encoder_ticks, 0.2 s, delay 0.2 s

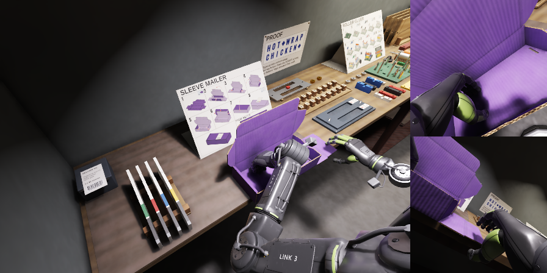R joints -15 58 -47 114 -77 -55 125, 366 -272 821, 71 4 -71, 71 -4 71, 61, tips 15 9 124, 21 84 126, 4 85 126, -13 85 122, -28 87 109. L joints 31 17 -59 105 10 -88 60, 429 17 826, -10 -4 -99, -99 2 10, 45, tips 15 -16 125, 20 -76 125, 4 -77 125, -12 -78 122, -27 -80 109. Torso joints 467. Base. Camera 116 441 1495, 64 -34 -69, -52 -85 -7
1873,2712,1510,3347,1166,1420,3470,61,15,9,124,21,84,126,4,85,126,-13,85,122,-28,87,109,2404,2239,1380,3243,2162,1041,2732,45,15,-16,125,20,-76,125,4,-77,125,-12,-78,122,-27,-80,109,467,0,0,2048

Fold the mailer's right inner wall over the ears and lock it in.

1905,2706,1523,3338,1201,1450,3451,60,15,9,124,21,85,126,4,85,125,-13,85,122,-28,86,110,2397,2238,1380,3229,2176,1046,2730,47,15,-16,125,21,-77,126,5,-79,127,-12,-78,122,-27,-80,109,467,0,0,2048
